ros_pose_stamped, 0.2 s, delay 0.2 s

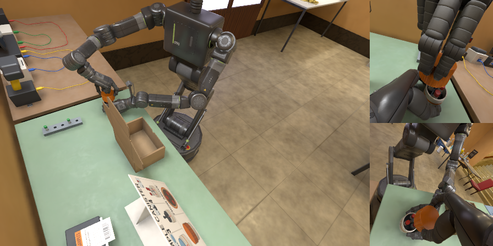R 490 -184 929, 0 0 -100, -64 77 1, 57, tips 15 11 124, 23 83 125, 6 84 126, -10 43 56, -22 42 51. L 479 -199 821, -14 -80 -59, -98 17 0, 52, tips 15 -14 124, 24 -80 125, 7 -81 125, -10 -40 63, -21 -39 57. Base. Camera 964 510 1648, -60 -27 -76, -55 83 14
right_pose: {position: {x: 0.4898, y: -0.1839, z: 0.9294}, orientation: {x: 0.341, y: -0.940, z: -0.003, w: 0.001}}
right_gripper: {position: 0.0568}
right_thumb: {thumb_x: 0.0151, thumb_y: 0.0115, thumb_z: 0.1244}
right_index: {index_x: 0.0233, index_y: 0.0830, index_z: 0.1253}
right_middle: {middle_x: 0.0062, middle_y: 0.0836, middle_z: 0.1258}
right_ring: {ring_x: -0.0097, ring_y: 0.0430, ring_z: 0.0558}
right_little: {little_x: -0.0219, little_y: 0.0417, little_z: 0.0505}
left_pose: {position: {x: 0.4787, y: -0.1995, z: 0.8214}, orientation: {x: 0.573, y: -0.682, z: 0.291, w: 0.348}}
left_gripper: {position: 0.0518}
left_thumb: {thumb_x: 0.0152, thumb_y: -0.0138, thumb_z: 0.1241}
left_index: {index_x: 0.0238, index_y: -0.0802, index_z: 0.1253}
left_middle: {middle_x: 0.0065, middle_y: -0.0809, middle_z: 0.1252}
left_ring: {ring_x: -0.0100, ring_y: -0.0401, ring_z: 0.0632}
left_little: {little_x: -0.0209, little_y: -0.0394, little_z: 0.0567}
base: {forward: 0.0000, left: 0.0000, turn_left: 0.000}

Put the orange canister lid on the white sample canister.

right_pose: {position: {x: 0.4875, y: -0.1882, z: 0.9261}, orientation: {x: 0.341, y: -0.940, z: -0.002, w: -0.003}}
right_gripper: {position: 0.0421}
right_thumb: {thumb_x: 0.0169, thumb_y: 0.0325, thumb_z: 0.1214}
right_index: {index_x: 0.0229, index_y: 0.0722, index_z: 0.1245}
right_middle: {middle_x: 0.0061, middle_y: 0.0728, middle_z: 0.1239}
right_ring: {ring_x: -0.0098, ring_y: 0.0432, ring_z: 0.0556}
right_little: {little_x: -0.0214, little_y: 0.0413, little_z: 0.0514}
left_pose: {position: {x: 0.4789, y: -0.1994, z: 0.8214}, orientation: {x: 0.573, y: -0.682, z: 0.291, w: 0.348}}
left_gripper: {position: 0.0368}
left_thumb: {thumb_x: 0.0164, thumb_y: -0.0344, thumb_z: 0.1212}
left_index: {index_x: 0.0229, index_y: -0.0695, index_z: 0.1242}
left_middle: {middle_x: 0.0065, middle_y: -0.0701, middle_z: 0.1233}
left_ring: {ring_x: -0.0099, ring_y: -0.0409, ring_z: 0.0576}
left_little: {little_x: -0.0212, little_y: -0.0405, little_z: 0.0526}
base: {forward: -0.0001, left: 0.0000, turn_left: 0.000}
